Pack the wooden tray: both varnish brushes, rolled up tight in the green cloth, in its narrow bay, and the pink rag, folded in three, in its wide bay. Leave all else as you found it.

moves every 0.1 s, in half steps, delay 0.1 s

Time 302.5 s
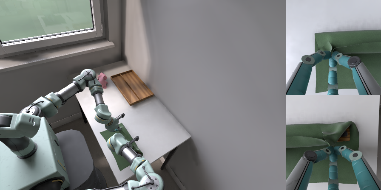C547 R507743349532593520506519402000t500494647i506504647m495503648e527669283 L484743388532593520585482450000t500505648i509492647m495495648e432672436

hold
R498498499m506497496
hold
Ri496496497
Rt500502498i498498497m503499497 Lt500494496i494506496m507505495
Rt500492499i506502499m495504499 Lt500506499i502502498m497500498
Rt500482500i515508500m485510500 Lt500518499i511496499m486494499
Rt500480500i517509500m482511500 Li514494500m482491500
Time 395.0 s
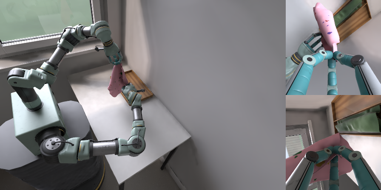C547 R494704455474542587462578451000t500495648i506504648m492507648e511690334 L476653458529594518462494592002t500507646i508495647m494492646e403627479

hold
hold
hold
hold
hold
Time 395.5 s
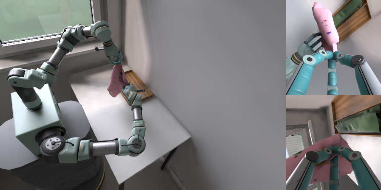C547 R494704455474542587462578451000t500495648i506504648m492507648e511690334 L476653458529594518462494592002t500507646i508495647m494492646e403627479

hold
hold
hold
hold
hold
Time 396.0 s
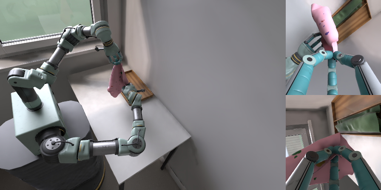C547 R494704455474542587462578451000t500495648i506504648m492507648e511690335 L476653458529594518462494592002t500507646i508495647m494492646e403627479

hold
hold
hold
hold
hold
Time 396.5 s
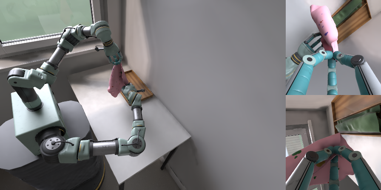C547 R494704455474542587462578451000t500495648i506504648m492507648e511690335 L476653458529594518462494592002t500507646i508495647m494492646e403627479

hold
hold
hold
hold
hold
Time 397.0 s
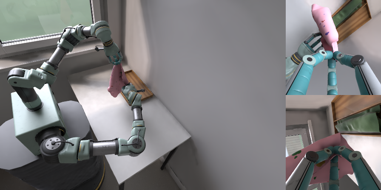C547 R494704455474542587462578451000t500495648i506504648m492507648e511690335 L476653458529594518462494592002t500507646i508495647m494492646e403627479

hold
hold
hold
hold
hold
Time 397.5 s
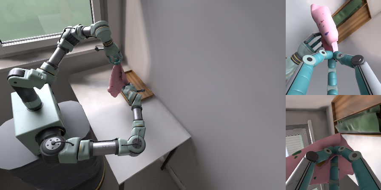C547 R494704455474542587462578451000t500495648i506504648m492507648e511690335 L476653458529594518462494592002t500507646i508495647m494492646e403627479

hold
hold
hold
hold
Rm520486486
hold
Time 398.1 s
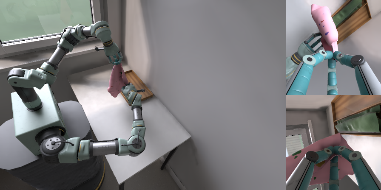C547 R494704455474542587462578451000t500495648i506504648m492507648e511690335 L476653458529594518462494592002t500507646i508495647m494492646e403627479

hold
hold
hold
hold
hold
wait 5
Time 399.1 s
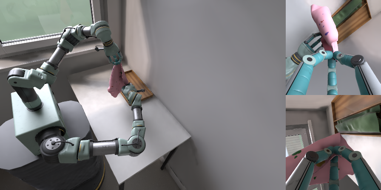C547 R494704455474542587462578451000t500495648i506504648m492507648e511690335 L476653458529594518462494592002t500507646i508495647m494492646e403627479

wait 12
R501490487494500494500 L498502499503508502500
R507482474488500488500 L496508500508518502500
R514472457482500480500 L495514501513530506500
R518470448477500477500 L493516503515538507500
R518466443473500474500 L493518503515540507500
R518466443472502473500 L493518503515542507500
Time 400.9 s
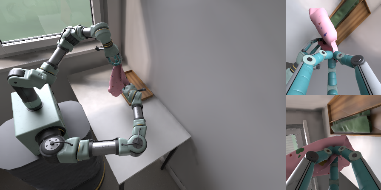C547 R496701449479552583470577444000t500495648i506504648m492507648e512681331 L476655459529594519476488596002t500507646i508495647m494492646e402627480

R518466443472502473500 L493520503515542507500
R517466445472500473500 L495520504516542508500
R517466445471500475500 L496522502516542508500
R514466446471500475500 L497524501516542508500
R513466447472500473500 L497528498515542507500
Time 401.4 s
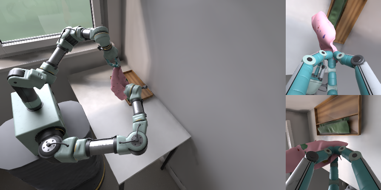C547 R501695437491571570483568429000t500495648i506504648m492507648e511664327 L475660460531593521508476597002t500507646i508495647m494493646e401629482

R512468449472500473500 L499532497516542505500
R510468452470502472500 L500536496516542505500
R509470454472502473500 L503540495516540508500
R505470456472500473500 L505544491516540508500
R505470456472500473500 L506546490516542508500
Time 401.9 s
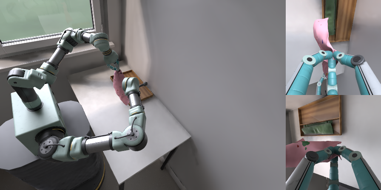C547 R504689426507584553495554416000t500495648i506504648m492507648e508647325 L476667460533592522538466586002t500507646i508494647m494493646e400632484

R504470458472500473500 L507548488515542507500
R504470458472502473500 L506550490515542507500
R503472460472502473500 L506550490515542507500
R503472460472500473500 L506548490516540508500
R503476464474500477500 L506542490516536505500
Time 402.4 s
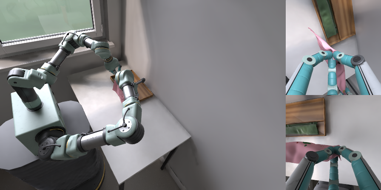C547 R506683416524590535503535407000t500495648i506504648m492507648e501634326 L478678458534591522564460565002t500507647i507494647m494493646e402637486

R503478469479500480500 L506534490511530505500
R501486479487500487500 L504522493508520502500
hold
hold
hold
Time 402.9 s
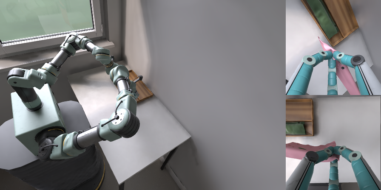C547 R507680411536591523507521403000t500495648i506504648m492507648e496626328 L479685456536591522577458547002t500507647i507494647m494493646e403640487

hold
hold
hold
hold
hold
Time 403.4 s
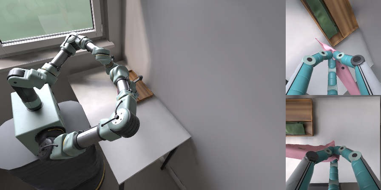C547 R507680411536591522507521403000t500495648i506504648m492507648e496626328 L479685456536591522577458547002t500507647i507494647m494493646e403640487

hold
hold
hold
hold
hold
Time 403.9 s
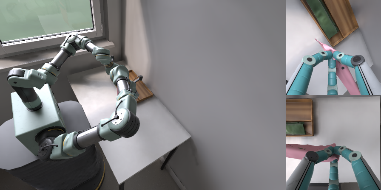C547 R507680411536591522507521403000t500495648i506504648m492507648e496626328 L479685456536591522577458547002t500507647i507494647m494493646e403640487

hold
hold
hold
hold
hold
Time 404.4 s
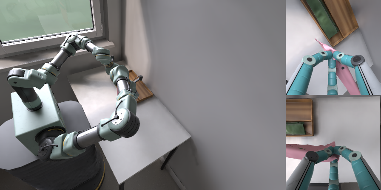C547 R507680411536591522507521403000t500495648i506504648m492507648e496626328 L479685456536591522577458547002t500507647i507494647m494493646e403640487

hold
hold
R507484493502500497500 L505482491502500497500
R518470490505498491500 L514466488505498491500
R540454492508498486500 L535448489508498486500
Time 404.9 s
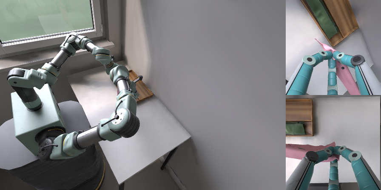C547 R508679411536590523507521403000t500495648i506504648m492507648e496625328 L479685456536590522577457547002t500507647i507494647m494493646e403640487

R558448500510496483500 L553444497510496483500
R572458516508498486500 L567454513508496486500
R577472531505498491500 L574470529505498491500
R577488542 L576484541
R574494548 L576494549501500498500
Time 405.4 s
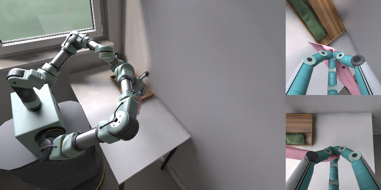C547 R520671412544585528511526404000t500495647i506504648m492507648e496625325 L491675457544585528572448546002t500508647i507494647m494493646e409635481

R573496549501500498500 L573496549
R572496546 L571498548
R572496546 L571496548
R571496545 L572496546
R564496541 L564498541
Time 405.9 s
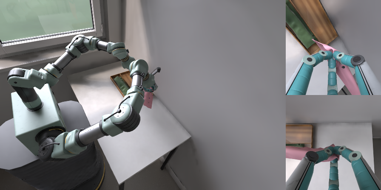C547 R535670422544585528511526404000t500495647i506504648m492507648e497629337 L506675467544585528572448546002t500508647i507494647m494493646e417638477

R552498534 L552496534
R530498520 L530498520
R511496509
hold
R497496498
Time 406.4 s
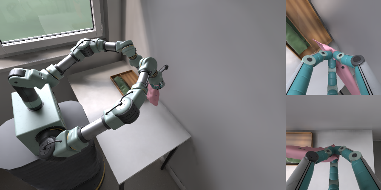C547 R547670429544585528511526404000t500495647i506504648m492507648e496632347 L518675475544585528572448546002t500508647i507494647m494493646e424640472

hold
hold
hold
hold
R498498499
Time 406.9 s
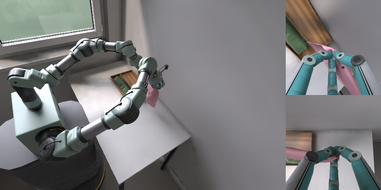C547 R547670429544585529511526404000t500495647i506504648m492507648e496632347 L518675475544585529571447546002t500508647i507494647m494493646e424640472

hold
hold
hold
hold
R497498498
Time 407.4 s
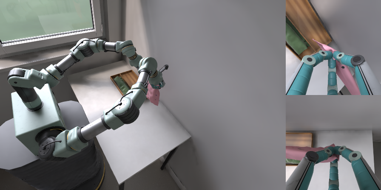C547 R547670430544585529511526404000t500495647i506504648m492507648e496633347 L518675475544585529571447546002t500508647i507494647m494493646e424640472

hold
hold
B500506500
B500517500
B500531500
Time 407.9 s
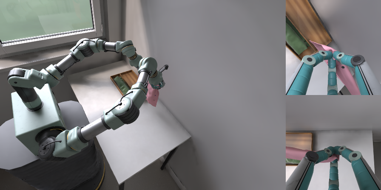C547 R547670430544585529511526404000t500495647i506504648m492507648e496633348 L518675475544585529571447546002t500508647i507494647m494493646e424640472

B500543500
B499554500
B499561499
B500566499
B500567500
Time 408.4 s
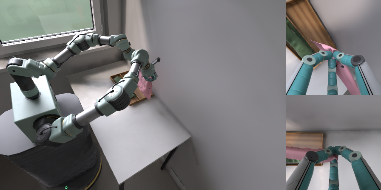C547 R535670449544585529511526404000t500495647i506504648m492507648e484632367 L506675494544585529571447546002t500508647i507494647m494493646e412641492

B500565500
B499560500
B500552500
B500542500
B500530500
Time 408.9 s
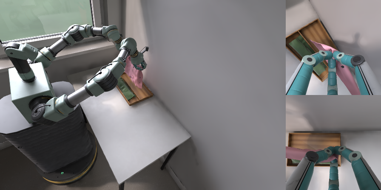C547 R518670476545585528511526404000t500495647i506504648m492507648e468633393 L489675521545585528571447546002t500508647i507494647m494493646e396640518

B499516500
hold
hold
hold
hold
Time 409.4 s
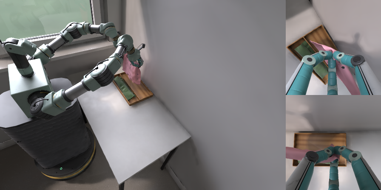C547 R515670482545585529511527404000t500495647i506504648m492507648e464633399 L485675527544585529571447546002t500508647i507494647m494493646e392640524

hold
hold
hold
hold
hold
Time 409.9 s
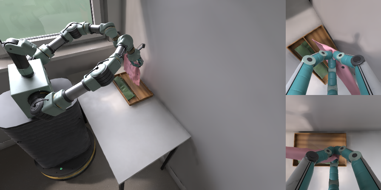C547 R514670482545585528511526404000t500495647i506504648m492507648e463633400 L485675527545585528571447546002t500508647i507494647m494493646e391640525

hold
hold
hold
hold
hold
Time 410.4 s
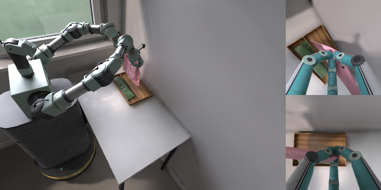C547 R515670482545585529511526404000t500495647i506504648m492507648e463633400 L485675527544585529571447546002t500508647i507494647m494493646e391640525

hold
hold
hold
hold
hold
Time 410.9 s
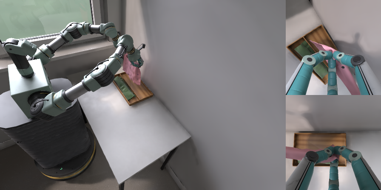C547 R515670482545585529511526404000t500495647i506504648m492507648e463633400 L485675527544585529571447546002t500508647i507494647m494493646e391640525

hold
hold
hold
hold
hold
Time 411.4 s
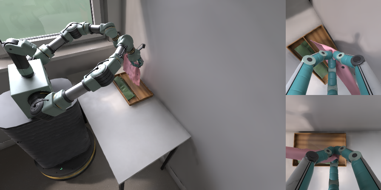C547 R515670482545585529511526404000t500495647i506504648m492507648e463633400 L485675527544585529571447546002t500508647i507494647m494493646e391640525

hold
hold
hold
hold
hold
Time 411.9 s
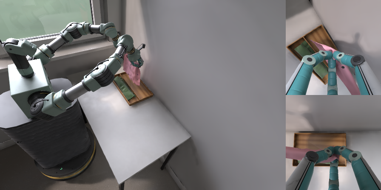C547 R515670482545585529511526404000t500495647i506504648m492507648e463633400 L485675527544585529571447546002t500508647i507494647m494493646e391640525

hold
hold
hold
hold
hold
R508506502502500497500 L510506503502500497500
